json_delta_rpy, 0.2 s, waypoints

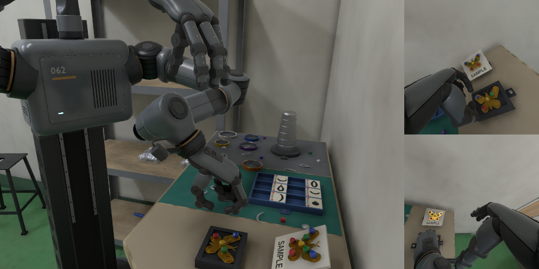R 585 16 372, 0 0 -100, 100 0 0, 96, tips 17 -13 122, 29 106 123, 6 107 125, -18 107 121. L 584 83 89, 0 0 -100, -72 -69 0, 10, tips 17 -28 107, 26 -64 109, 6 -44 75, -13 -40 67. Base. Camera 972 -285 440, -73 60 -33, 63 77 1

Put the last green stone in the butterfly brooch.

{"right": {"position": {"x": -0.4, "y": 0.9, "z": 0.1}, "rotation": {"roll": -0.1, "pitch": 0.0, "yaw": 0.0}}, "left": {"position": {"x": -4.1, "y": 36.2, "z": 34.8}, "rotation": {"roll": 0.0, "pitch": 0.0, "yaw": -4.0}, "thumb": {"thumb_x": 0.1, "thumb_y": 0.1, "thumb_z": 0.0}, "index": {"index_x": 0.1, "index_y": 0.1, "index_z": -0.1}, "middle": {"middle_x": 0.0, "middle_y": 0.0, "middle_z": 0.1}, "ring": {"ring_x": -0.1, "ring_y": -0.1, "ring_z": -0.4}}}
